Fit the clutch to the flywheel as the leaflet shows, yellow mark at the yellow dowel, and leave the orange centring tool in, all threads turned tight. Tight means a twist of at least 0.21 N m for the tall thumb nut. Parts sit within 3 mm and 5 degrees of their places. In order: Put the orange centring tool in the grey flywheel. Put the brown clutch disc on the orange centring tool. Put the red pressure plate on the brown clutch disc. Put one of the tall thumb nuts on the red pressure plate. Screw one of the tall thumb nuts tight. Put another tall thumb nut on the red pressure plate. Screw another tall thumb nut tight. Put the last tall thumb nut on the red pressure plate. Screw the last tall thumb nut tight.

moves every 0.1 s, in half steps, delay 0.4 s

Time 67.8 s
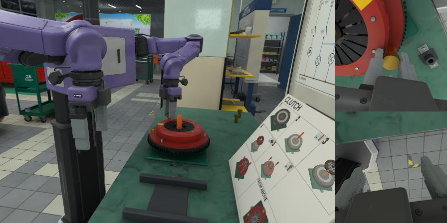C517 R457554367502600500490500400094e374487355 L504573466500600500453500588027e534497542

L504500501500668500500
L503500500500668500500e499524507
L503500500500668500500
L503500500500668500500
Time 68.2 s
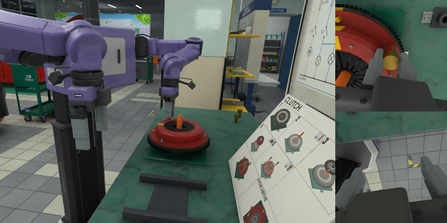C517 R457554367502600500490500400094e374487355 L504573467500600500530500596027e534501543

L503500500499660499500e497520506
L503500500499618499500
L501500499500562500512
L501500499500480500500
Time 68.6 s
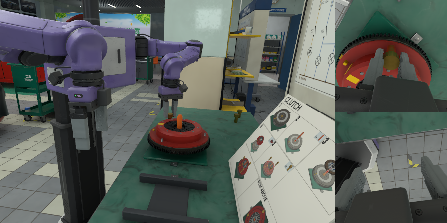C517 R457554367502600500490500400094e374487355 L504573467500600500597500526027e533504544

L501500499500412500500e501492499
L500500500500364500500
L500500500500344500500
L500498500500336500500e501482499
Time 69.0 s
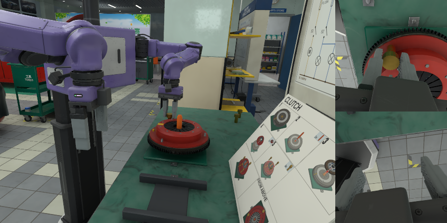C517 R457554367502600500490500400094e374487355 L504573467500600500595500468038e533506545

L500500500500334500500
L500500500500332500500
L500500500501332499500e503480497
L500500500500332500500
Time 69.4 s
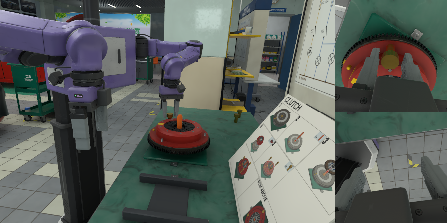C517 R457554367502600500490500400094e374487355 L505573467500600500594500533039e533504544

L499500501500332500500e500482497
L499500501500332500500
L500500500500332500500e500482494
L500500500500332500500
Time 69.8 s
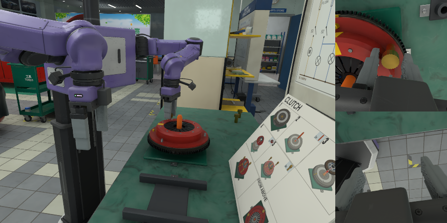C517 R457554367502600500490500400094e374487355 L505573466500600500533500594039e534501543

L500500500500332500500e500482497
L500498500500332500500
L500498500501332501500e499480490
L500500500501334501500
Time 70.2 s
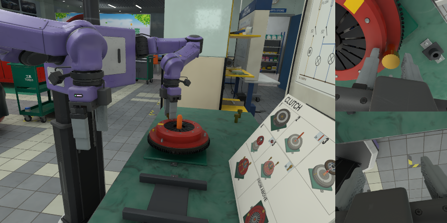C517 R457554367502600500490500400094e374487355 L504573467500600500447500585039e534498543

L500500500500334500500e499480490
L500500500500332500500
L500500500500332500500e499478496
L500500500500332500500
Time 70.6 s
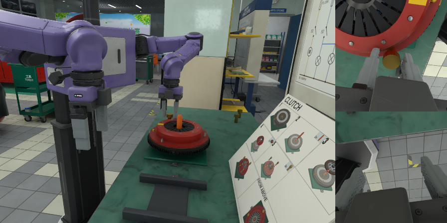C517 R457554367502600500490500400094e374487355 L505573467500600500401500511039e534495542

L500500500500332500500e497474491
L500498500500332500500
L500498500500340500500e496476490
L500500500500382500500
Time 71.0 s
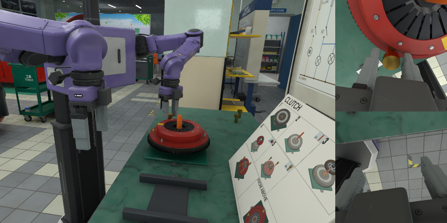C517 R457554367502600500490500400094e374487355 L505573466500600500429500429039e533491541

L499500501500438500484
L500500500500520500500
L500500500500588500500e503518506
L500500500500636500500
